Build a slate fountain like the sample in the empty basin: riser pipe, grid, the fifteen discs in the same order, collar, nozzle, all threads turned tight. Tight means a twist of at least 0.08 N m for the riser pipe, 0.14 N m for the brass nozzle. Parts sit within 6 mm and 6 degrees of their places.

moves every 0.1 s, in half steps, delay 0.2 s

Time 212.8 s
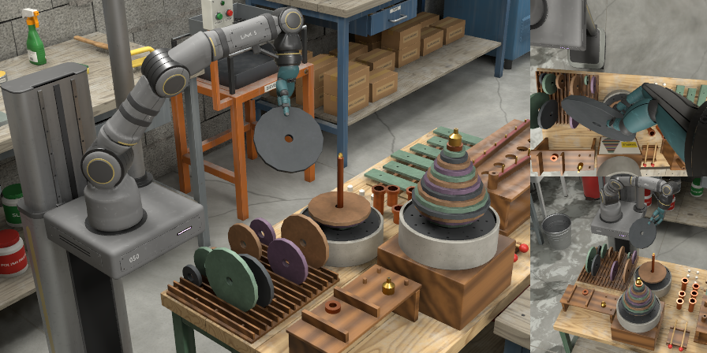C528 R506694678507553416495585553005t512528605i519545606m506547604e439661667

R540524504449464487500t509536480m498488494
R550530505452464483500
R556532506452464483500
R558532506452464479500m502491496
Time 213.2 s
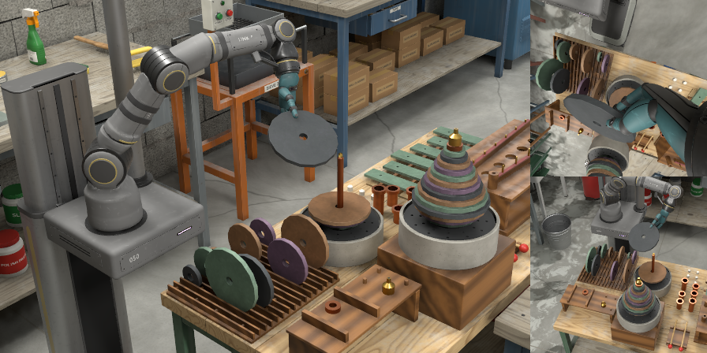C528 R512697678529525408492597524005t513528605i519545606m503547604e439661671

R556532506454466477500t505536481m503493497
R550534505460470478500
R540536504468476481500
R524540500479484486500
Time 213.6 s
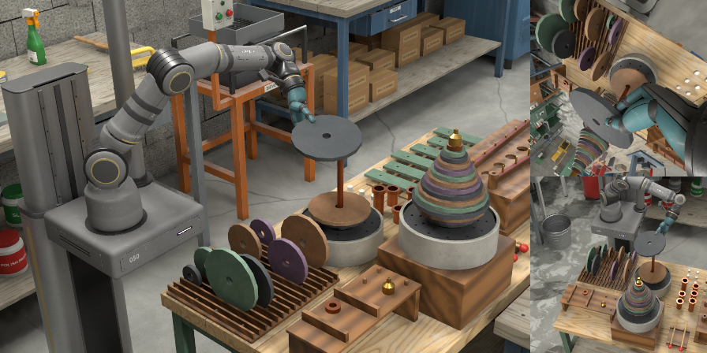C528 R522702679549496413502600496005t516528605i519546607m503545604e441663674

R512540499t503535481i497473485m501492496
R504528496
R500512496
hold
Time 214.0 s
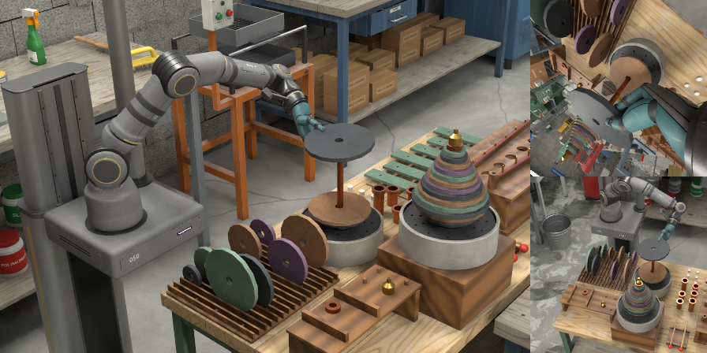C528 R527709680556482419510598485005t516528605i518546607m504546604e444665676

hold
hold
R498496498496500498500
R498498498t502535481
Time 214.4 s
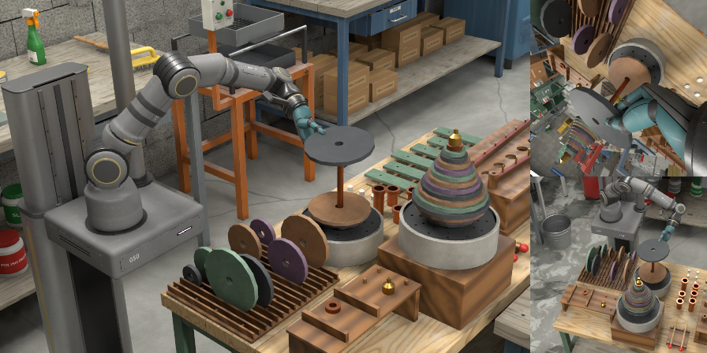C528 R527710680556483419510598486005t516528605i518546607m504546604e444666676

R500504498494500497500
R502510498494500497500
R504514498494500495500
R504514498494500495500
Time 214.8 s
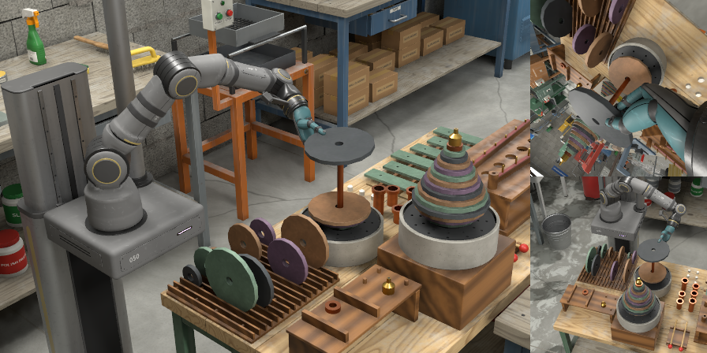C528 R527710680556481419510598484005t515528605i518546607m504546604e444666676

R502514498
R500514498
R498514498
R498512498
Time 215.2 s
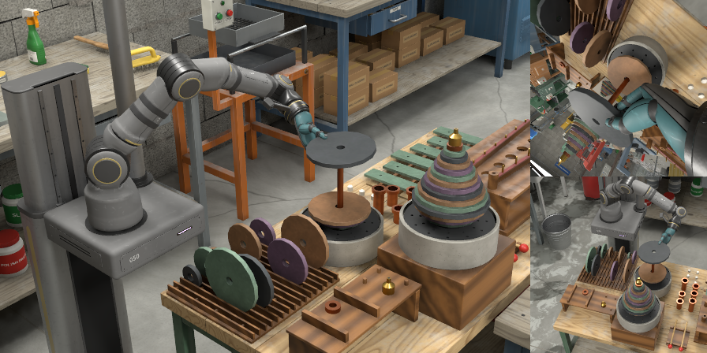C528 R528714680555479419512598482005t515528605i518546607m504546604e446668677

Rt502535481
hold
hold
hold
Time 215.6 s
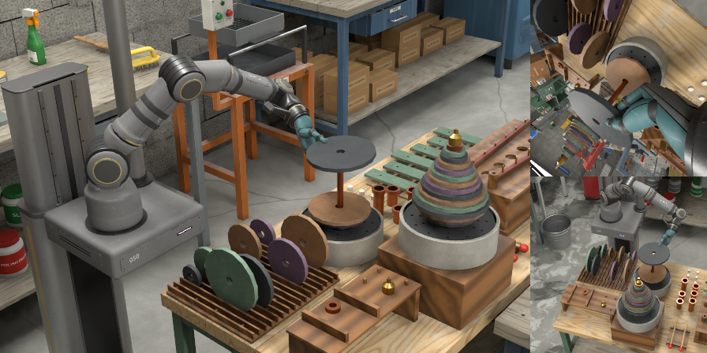C528 R528716681555479419512598482005t514529605i518546607m504546604e447669678

hold
hold
R498496496
hold
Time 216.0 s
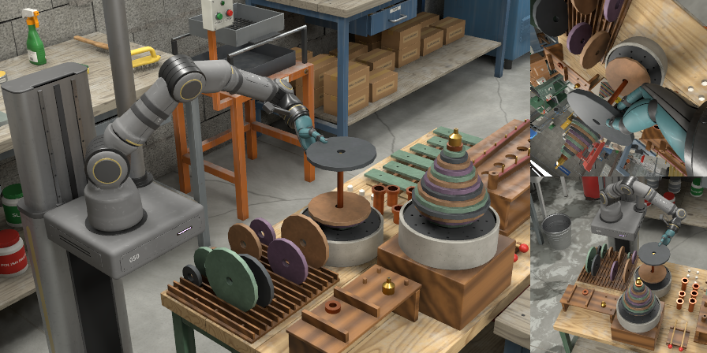C528 R528716681555479419512598482005t514529605i518546606m504547605e447669678

hold
R496500496500500500500
R494506495504500502500e503502488
R494512495506500505500e503502488
R498520496508500505500t502535481i497473485
R498534498510500505500
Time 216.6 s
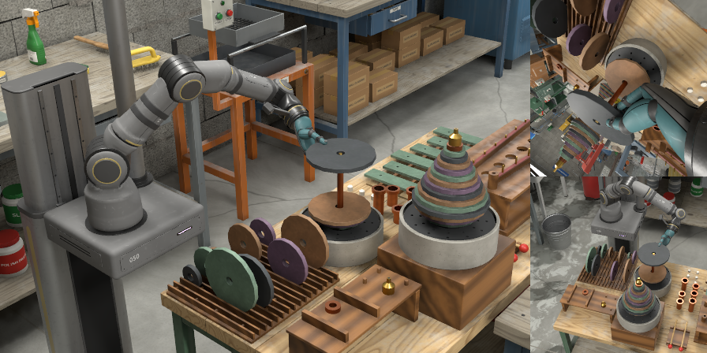C528 R528717680556481419510598484005t513529605i518546606m504547605e447669677

R498552498512500505500
R498566498511500507500
R500572498513500509500
R500574496513500509500
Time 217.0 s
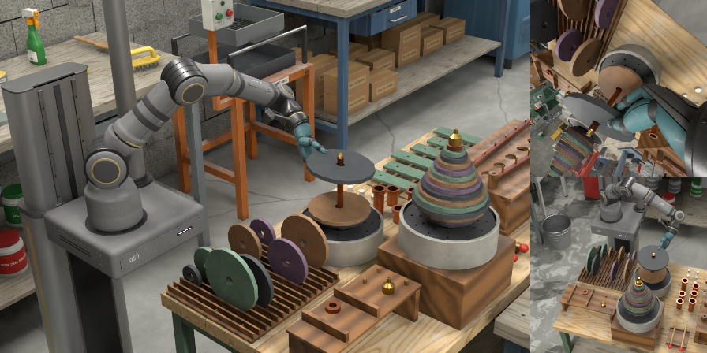C528 R527724680556489418506599491005t512529605i519546606m504548605e448670675

R498572496515500510500
R498554496517500510500
R498532498523500512500
R498514498526500517500
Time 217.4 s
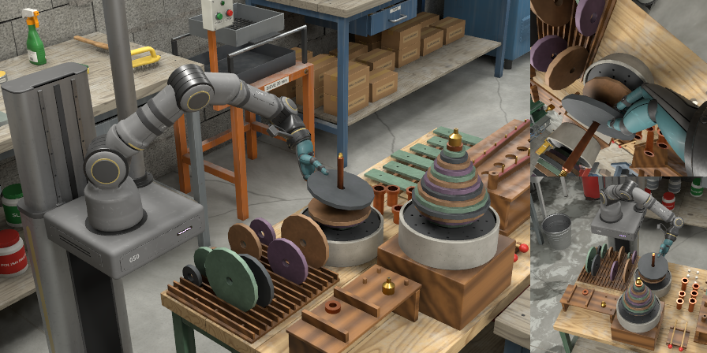C528 R528738680556500417500600500005t511529605i519545606m504548605e452674675

R498504498530498519500
R500502498528498519500t506534482
R500500498523500514500
R500498498513500507500
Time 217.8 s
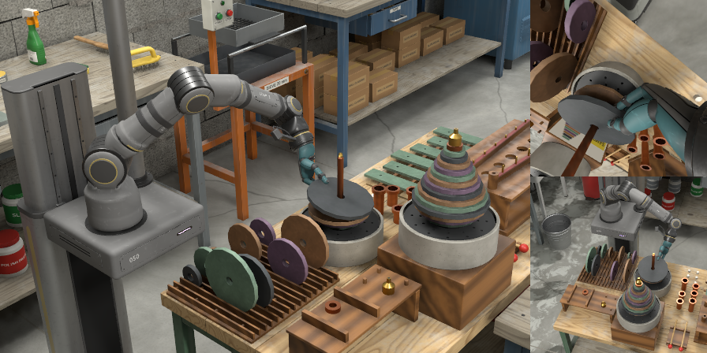C528 R527742680556520419490598517005t511529604i519545606m504548605e452674671

hold
hold
hold
R498500498502500502500t503518493i498486494m500494497
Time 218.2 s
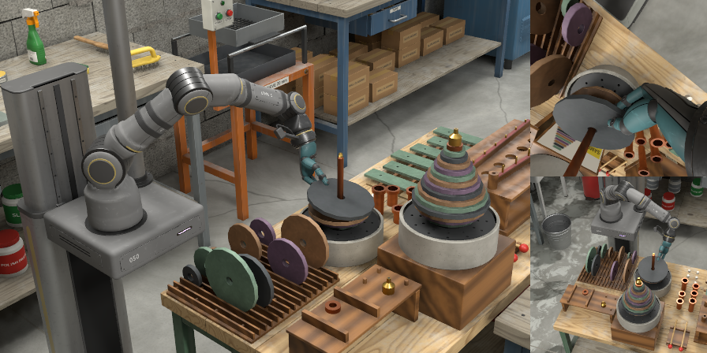C528 R528742680555529421485596525005t511530604i519546606m504549606e452673668

R498498498t500499500i500499500m500499500
R498496500i500501500m500501500
R498494500t499498500i500500499m500501500
R498494500t499498500i500502500m500502499
R496492502t499498499i500502499m500503499
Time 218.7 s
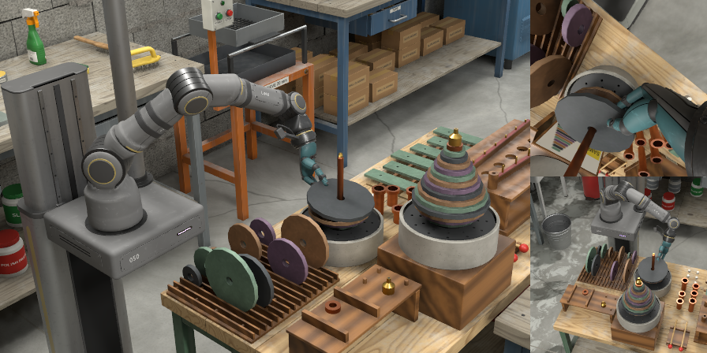C528 R528742680554530422484595525008t512529604i519549607m504550606e452673667

R491492511t500492499i500507497m500508499
R484492520t501490500i500516497m500511500
R479492528t501492500i499512494m499508500
R477490530i498512495m499504500
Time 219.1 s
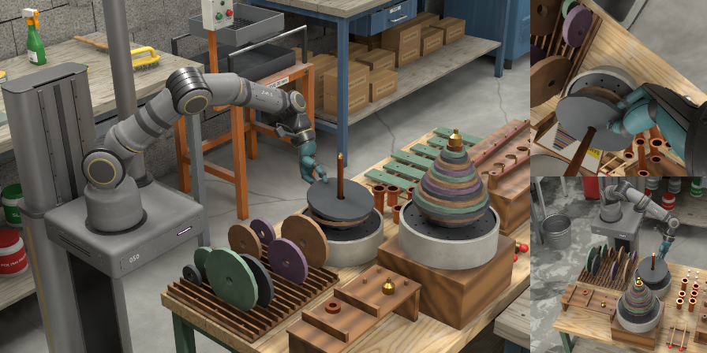C528 R527742680554530422484596525015t511525604i519552608m504554605e451672668

R479488530500502500500t500499500m499500499
R479482530500506500500i499501501m499498499
R481468524502516502500i500494503m500497499
R481452512506528505500
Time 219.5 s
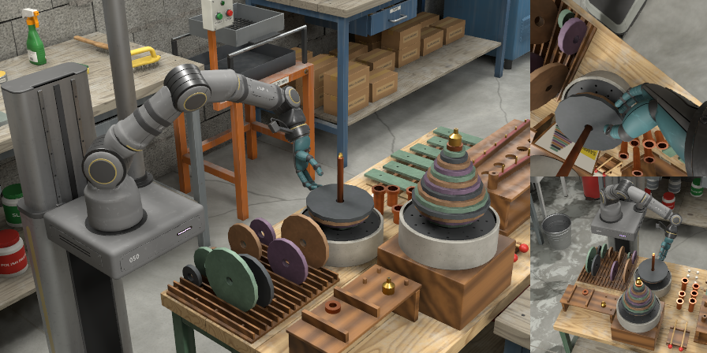C528 R524740686554530421484596525036t512518604i517568602m503564606e450671670

R470452475517538510500i501494501m500498500e492490479
R458460435529544513500i500497501
R448468400539546514500
R443474386545548515500
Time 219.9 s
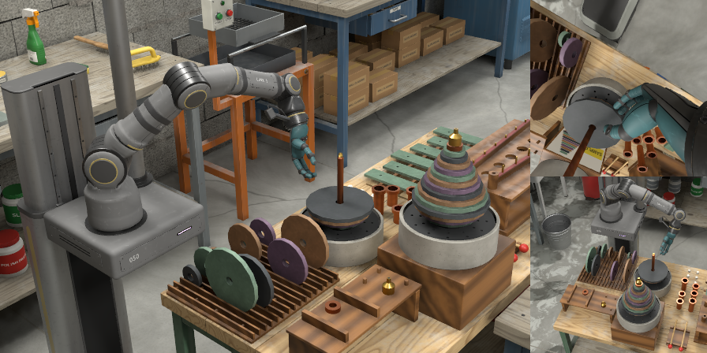C528 R520734688542534416486594531031t512518604i518562605m503561605e450671671

R440478379549548511500
R438480377549548509500
R439480375550548505500
R439480375550548501500
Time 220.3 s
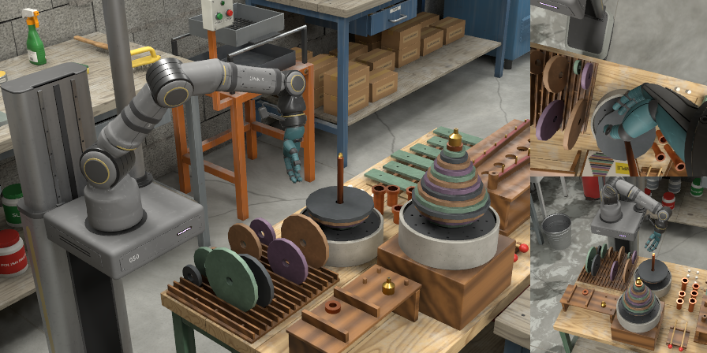C528 R509730670515557419491582557030t512518604i517561606m503561605e441663657

R439480375549548497500
R437480373549548495500
R435482373547548491500e427486468
R435482373548548487500
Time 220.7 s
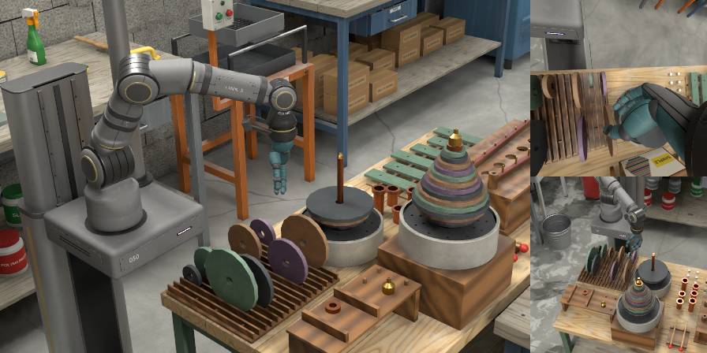C528 R498727649494579439509561579030t512518604i517561606m503561605e426657648

R433482372546546483500
R433482372544546480500
R433484374542546478500
R434488379539544476500
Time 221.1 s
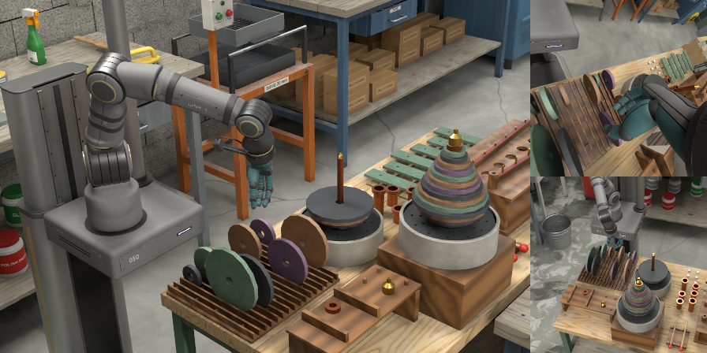C528 R486725628487594468537535586030t512518604i517561606m503561605e413654643

R442508398533538477500
R456530421524530482500
R475546453513518489500
R488550477
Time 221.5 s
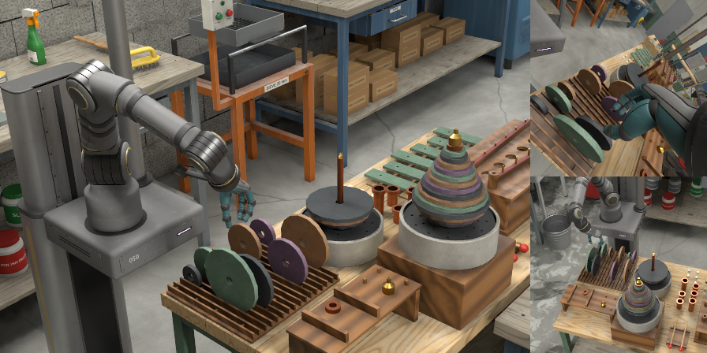C528 R475723608495600494562507578030t512518604i517561606m503561605e405656636

R497536494
hold
R500506500500500500500
hold
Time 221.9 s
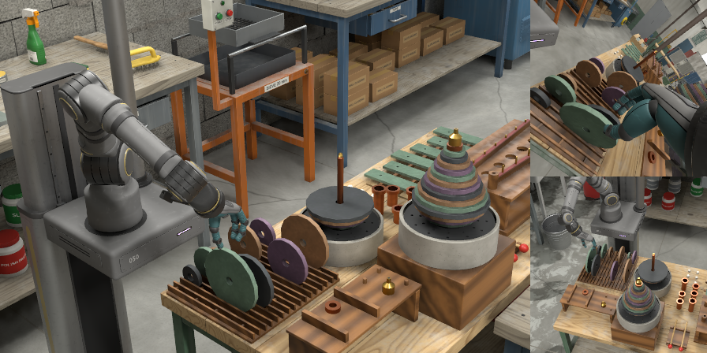C528 R472731603500600500568500573030t512518604i517561606m503561605e402659631

hold
hold
R500498500
hold
R502498502
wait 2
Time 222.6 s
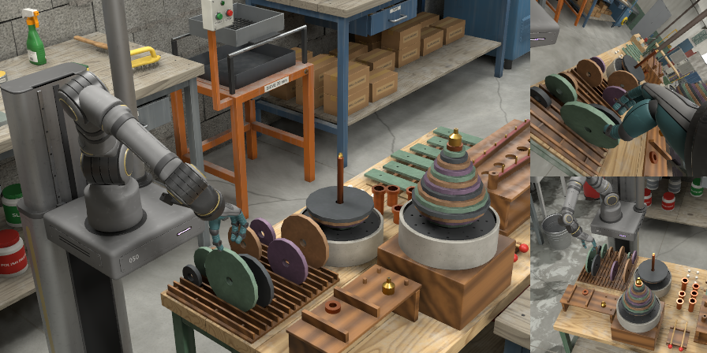C528 R472732603500600500568500573030t512518604i517561606m503561605e402659631

hold
R500500498
hold
R500506498t500504500i500494500m500496500
R500518500
R500530500i500494499m500495500
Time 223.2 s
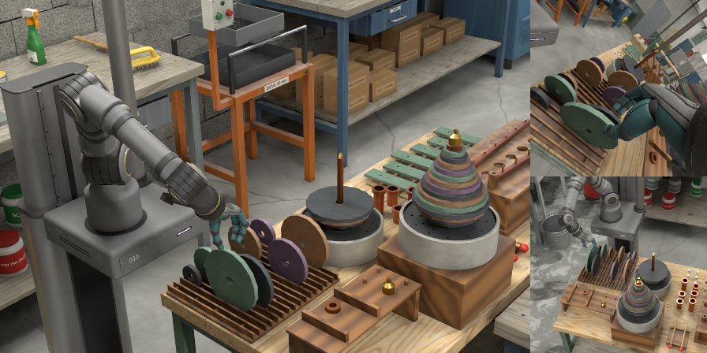C528 R472732603500600500568500573030t512518604i517561606m503561605e402659631

R502540500t500503500i500494499m500495500
R502540498t500503500i500495500m500495500
R500536498t500503500m500495500
R500526498t500504500i500496500m500495500
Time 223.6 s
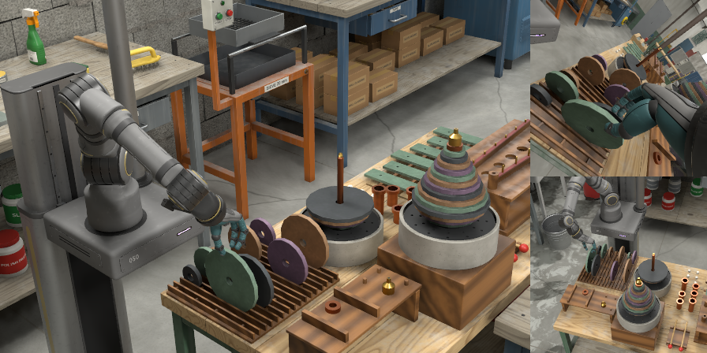C528 R473736603500600500568500573020t512522604i517554605m503555605e402660629

Rt500504500i500495500m500495500
Rt500504500i500495500m500495500
Rt500504500i500495500m500495500
Rt500499500i500500499m500497500
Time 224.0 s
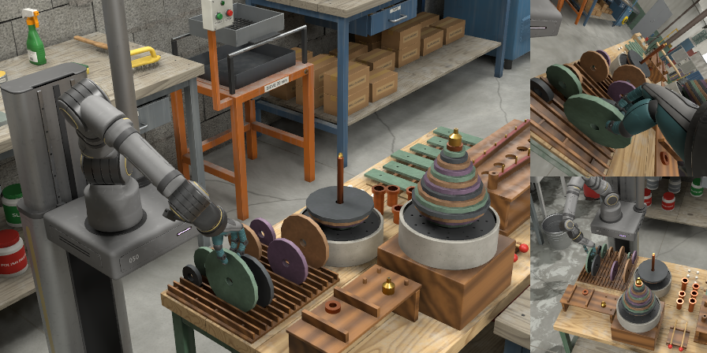C528 R473741603500600500568500573011t513526604i517549605m503549605e403662627

Rt501511497i500492497m501497498
Rt503523491i499486493m501494496
Rt504532485i499481491m501491495
Rt504530485i499481490m500491495
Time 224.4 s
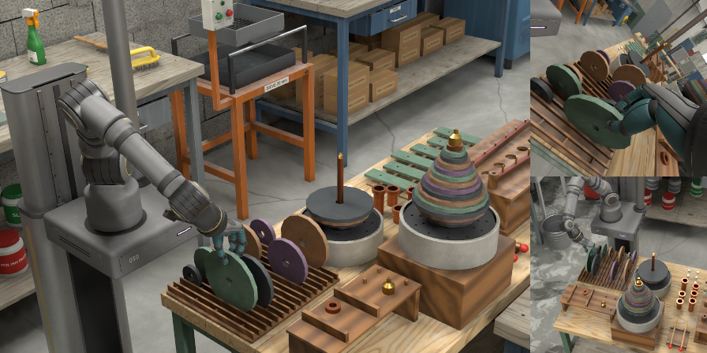C528 R473741603500600500568500573008t513526605i518546605m503546605e403662627

Ri499480490m500490495
Rt504529486
hold
R500490500
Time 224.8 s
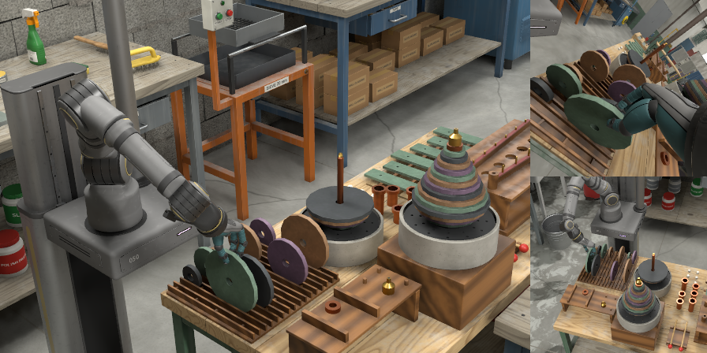C528 R473741603500600500568500573005t513529604i517546605m503546605e403662627

R500474500
R500444500
R500414498
R498386498
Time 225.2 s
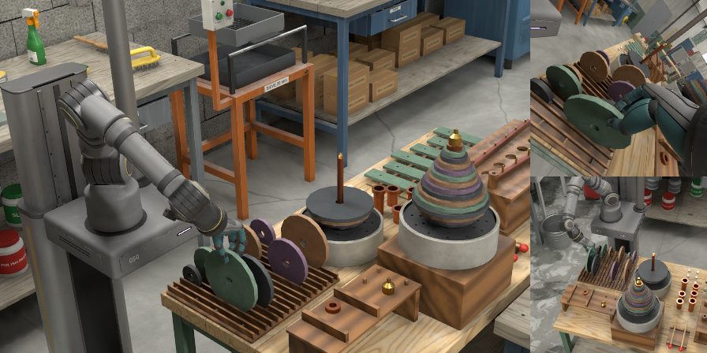C528 R473740603500600501568500573005t513528604i518546605m503546605e403662627

R500372500
R500364502
R500364500
R507382511495494506500
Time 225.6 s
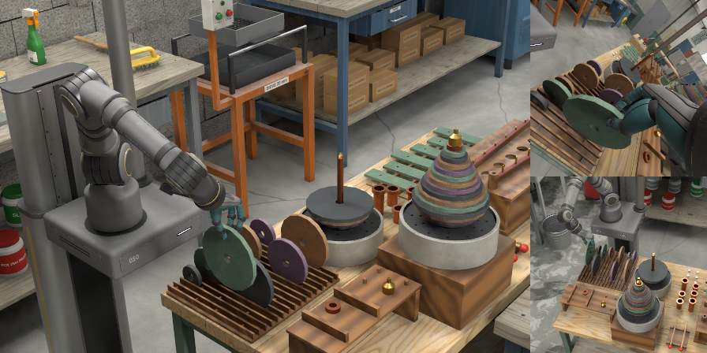C528 R473723603500600500568500573005t513528604i518546605m503546605e403657634

R523414533485484512500
R540450556474472521500
R555478574465466527500
R560496583457462528500
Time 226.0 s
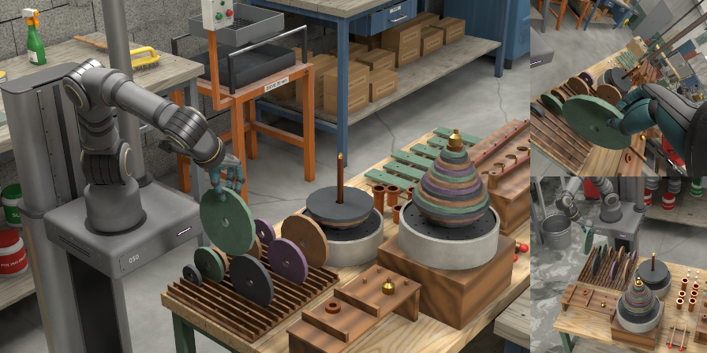C528 R474703605497600497565504576005t513528604i518546605m503546605e405655639

R561506587453458527500
R561508589451458525500
R559506591450458521500
R559506589448458517500
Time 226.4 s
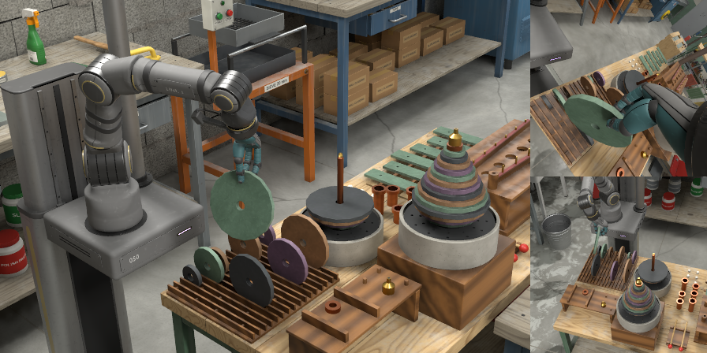C528 R483701617484595471544533583005t513528604i518546605m503546605e412654642

R557506588446458513500
R557508588447458511500
R555508588445458506500
R553508588445458504500
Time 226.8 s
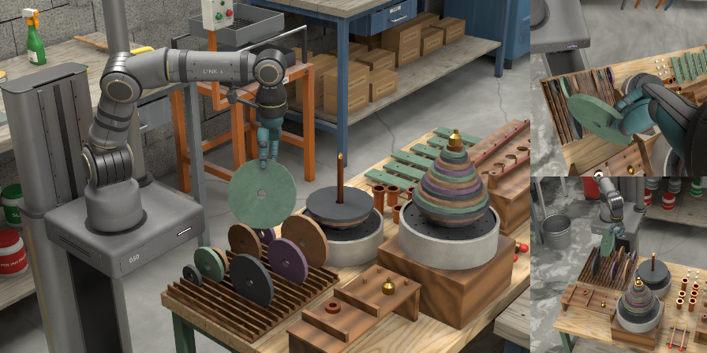C528 R494702632485579440518562577005t513528604i518545605m503546605e422655646

R553510586444458500500
R553510586444458496500
R552510584445458492500
R552510584445458488500
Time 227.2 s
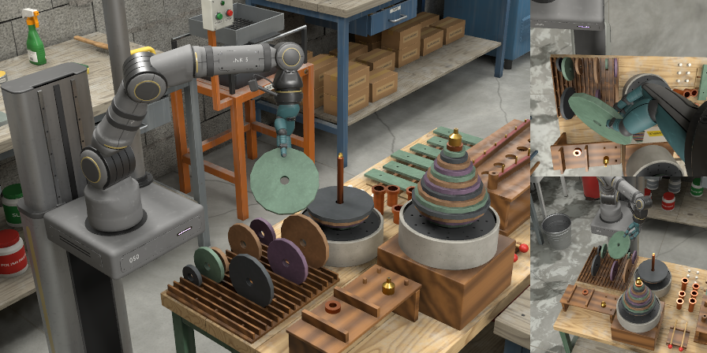C528 R505703646501554416498584554005t513528604i518545605m503546605e431658653

R552510582447458486500
R552510580448458482500e540524544
R552510578448458481500
R549510571452460477500
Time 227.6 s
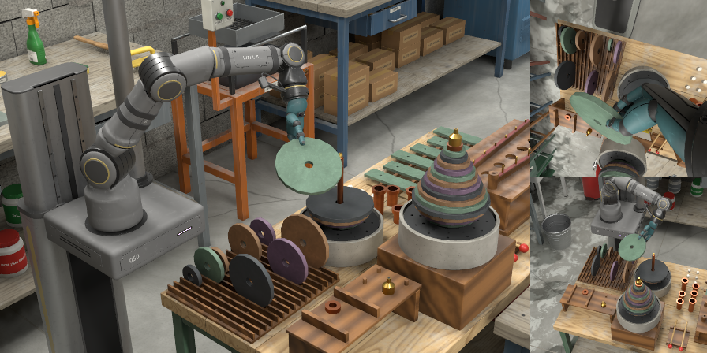C528 R515705661526524406493597523006t513528604i518545605m503546605e439662661

R544510563458464478500
R533512548468470481500
R521520530477480488500
R511520513487490493500
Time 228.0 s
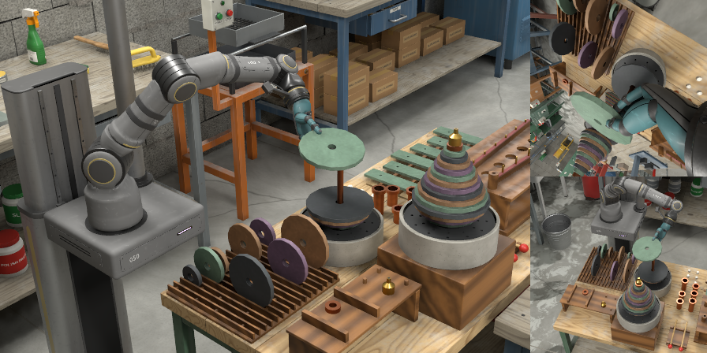C528 R525706675549493413503600494006t513528604i518545605m503546605e445666669

R504514504
hold
hold
R498498496498500498500
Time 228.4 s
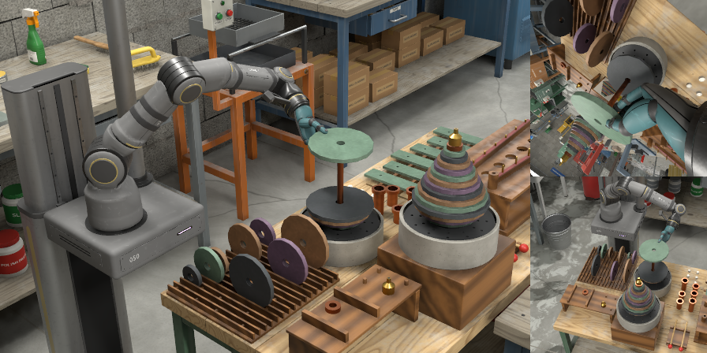C528 R528709679556482419510598485006t513528604i518545605m503546605e447668672

hold
hold
hold
hold
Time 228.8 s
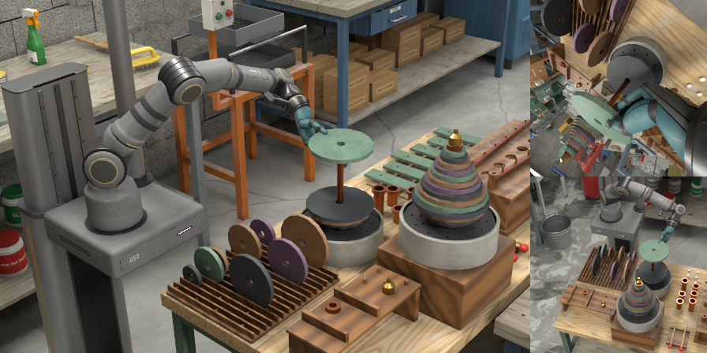C528 R528710679556482419510598485006t513528604i518545605m503546605e447668672

hold
R498496496
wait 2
R496508498496500498500
R496518498494500495500
R496522498
R498520498
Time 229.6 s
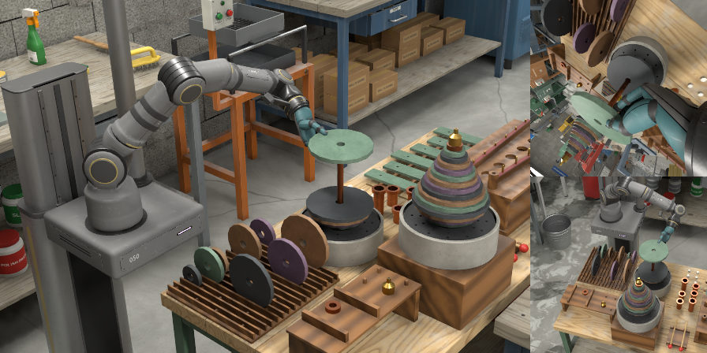C528 R528710679556481419511598484006t513528604i518545605m503546605e447668672

R498516498
R498512498
R498506498
hold
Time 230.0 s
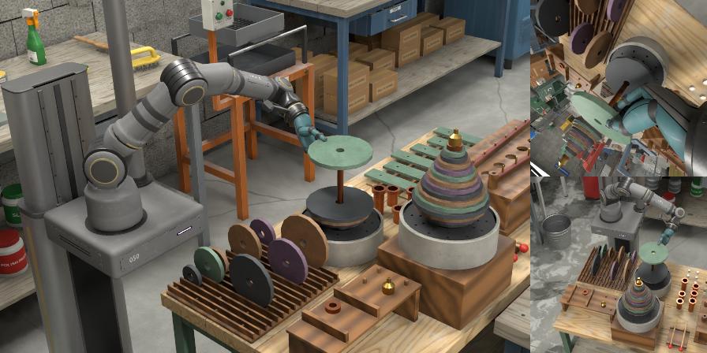C528 R528714679555480419512598483006t513528604i518545605m503546605e448669672

hold
hold
R500506498t502530485
R500512500500500500500
R500520500
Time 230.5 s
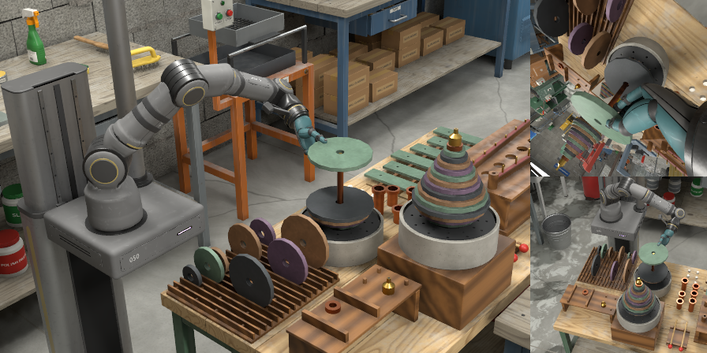C528 R528715679555480419512598483006t513528604i518545605m503546605e449670672

R498522498502500502500
R498534498506500505500
R498548498511498507500
R498562498515498510500
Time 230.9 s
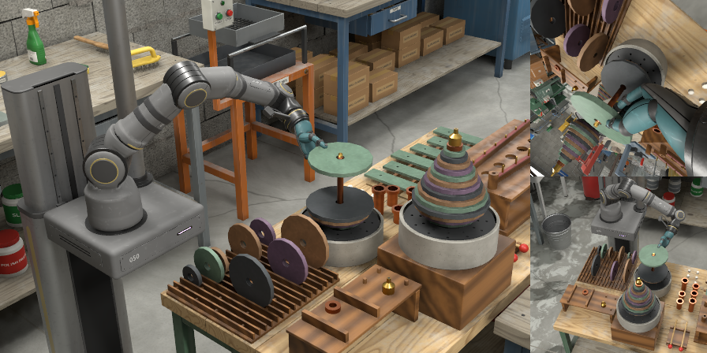C528 R528719679556481419510598484006t513528604i518545605m503546605e450671673

R498568496517500512500e518522484
R498562496519500512500
R500552496519500512500
R500534498525500515500
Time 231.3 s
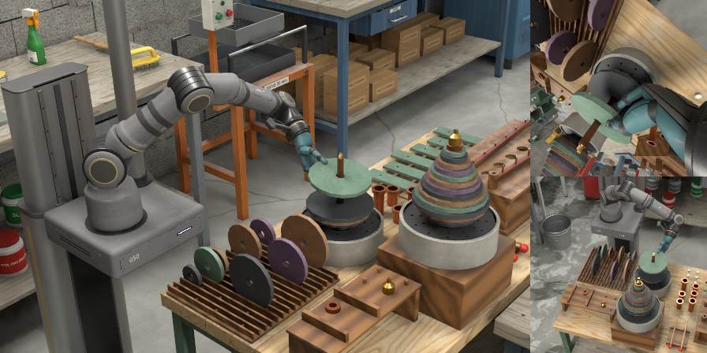C528 R528731679557493418504600494006t513528604i518545605m503546605e452674671

R498520498528500519500
R498510498534500522500
R498506498534500522500
R500504496528500519500
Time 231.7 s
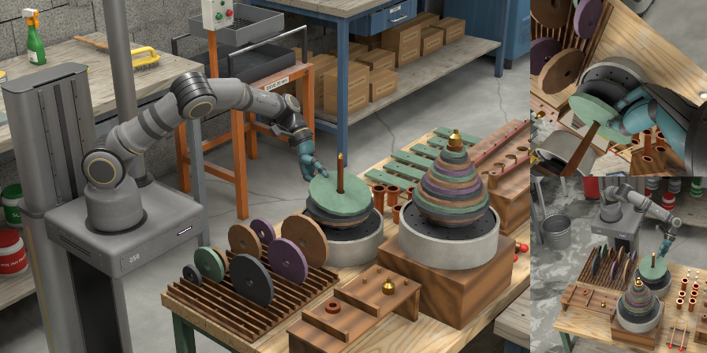C528 R528738679557512418493599510005t513528604i518545605m503546605e453675667

R500502498521500514500
R500500498
R500498498506500503500i498478488
hold
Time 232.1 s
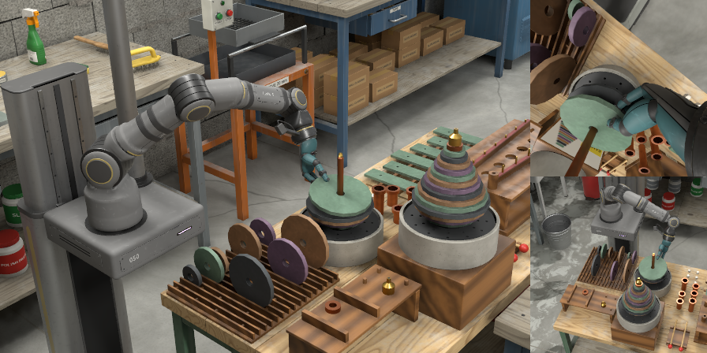C528 R528740679554531422483595526005t512529604i518546606m503547605e453675663

hold
hold
R498498498502500502500t502515494i500489495m501494497
Rt501500500i501500500m500499500
R498496500t500499500i500501500m500501500
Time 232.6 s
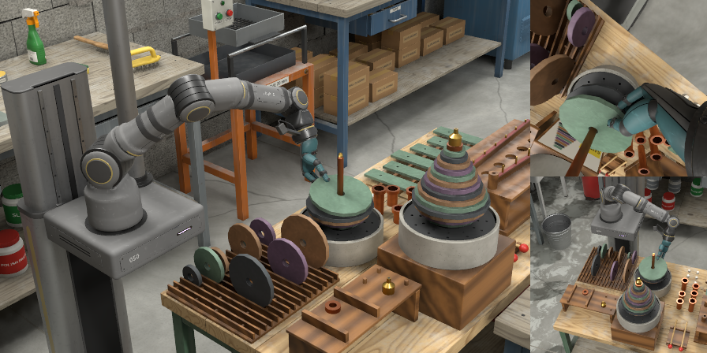C528 R528740679554532422482595527005t512529604i517546606m503547606e453675662

R498494500t500498500m500501499
R498494500t500498500i499501499m500501499
R496492504t500497500i500501499m500501499
R489492513t500492501i500508499m500508499
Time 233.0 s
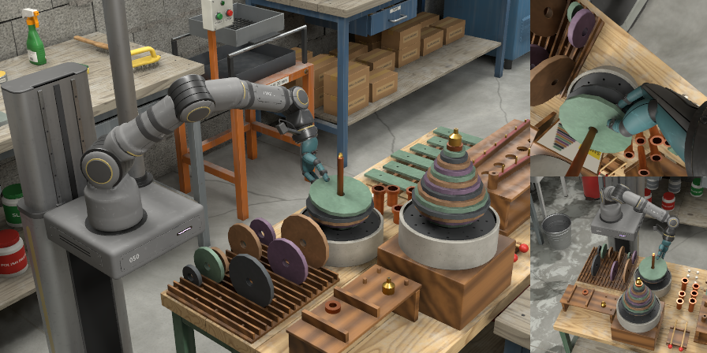C528 R528739679554533422481594528010t512528604i517550606m502551606e453675662

R484490522t500490501i500512499m501512499
R479490528t500493500i500511498m501511498
R477490530t501496500i500507498m502507498
R477484530500504500500i501502499
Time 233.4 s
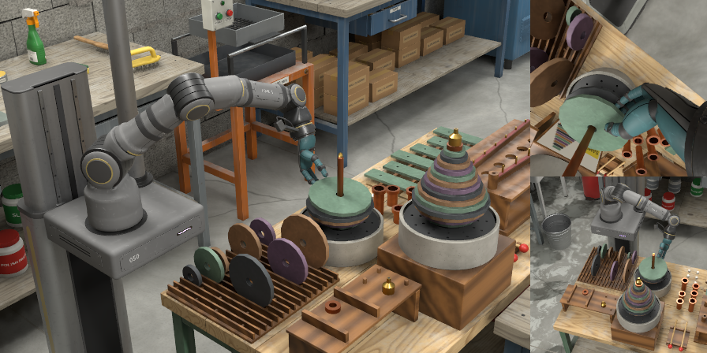C528 R526738682554533423482594528029t512520604i517561605m503561606e453674663

R479474526502512500500i501498501m500497500
R486460519506524503500i500496501m499496501
R489452509512536505500i500496501m499496501
R493460489523544510500e512516497
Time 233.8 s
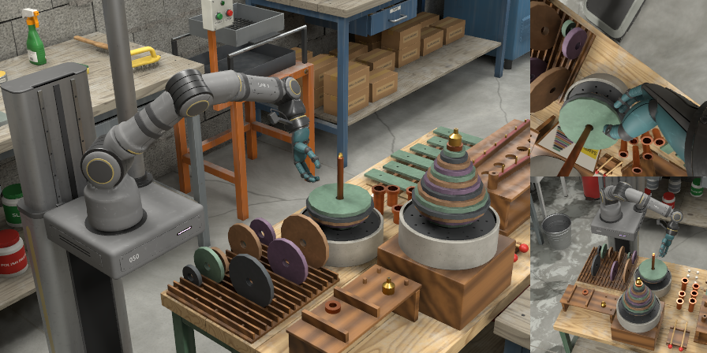C528 R522735687551534421483594529034t513518604i518564605m504564604e452673665

R495472469535548516500m500498500
R497484453545550515500i500499500
R499488448551552513500
R498488445552552507500
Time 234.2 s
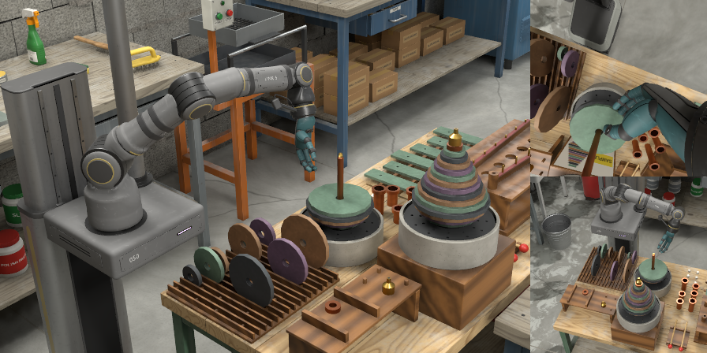C528 R520729685526549417486587547031t513518604i518561605m503561605e453675665

R498488443552552505500
R496488439552550499500
R495490433553550495500
R492488427553552491500
